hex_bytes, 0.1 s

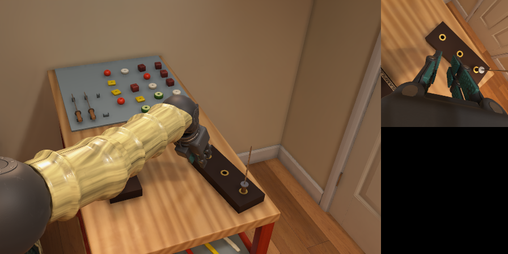R 58 688 819, 26 86 44, 87 -1 -49, 24. Base. Camera 803, 3 59 81, 100 -5 0

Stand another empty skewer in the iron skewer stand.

84A6DC82683B75976EC91800800800
